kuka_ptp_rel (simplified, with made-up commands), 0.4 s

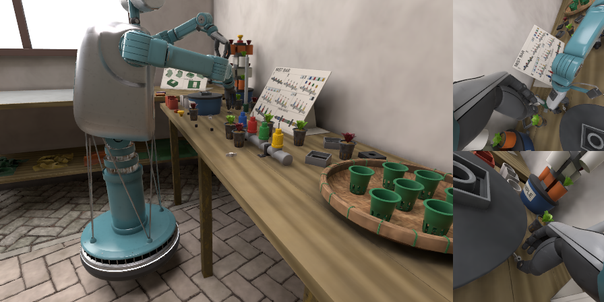R joints 90 -6 -89 60 -119 51 -152, 592 149 799, 1 0 -100, 70 71 1, 26, tips 15 27 125, 24 67 126, 6 67 126. L joints 117 52 -79 98 97 -73 9, 564 205 1052, 0 -1 -100, -77 64 0, 4, tips 15 -36 125, 24 -53 125, 6 -58 125. Torso joints 194. Base. Camera 26 -1227 1078, 35 87 -34, 93 -37 1

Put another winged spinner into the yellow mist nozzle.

R: PTP_REL {A1 -1.78, A2 -0.72, A3 -1.31, A4 -2.23, A5 -0.59, A6 -2.35, A7 -0.52}
R: GRIP(25.1)
L: PTP_REL {A1 0.03, A2 -0.06, A3 0.03, A4 -0.15, A5 0.05, A6 -0.07, A7 -0.08}
L: GRIP(0.0)
